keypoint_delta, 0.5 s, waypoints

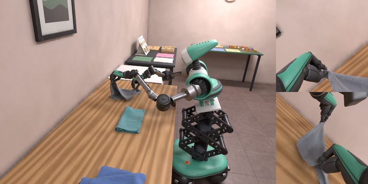R -5 666 1662, -21 98 1, -98 -21 7, 0, tips 15 36 126, 25 48 125, 4 50 125, -10 43 56, -22 42 51. L -188 567 1579, -57 79 24, 72 61 -32, 0, tips 15 -36 125, 25 -50 125, 2 -47 125, -10 -43 56, -22 -42 51. Base. Camera 1540, 1 39 92, 100 -3 0

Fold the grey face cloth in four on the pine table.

R508490511495499498495498498t503528489i496491497m501491495r499499500l500500500 L503498499503501500503501500t503476490i496510496m502508495r500500500l500500500 B500500500
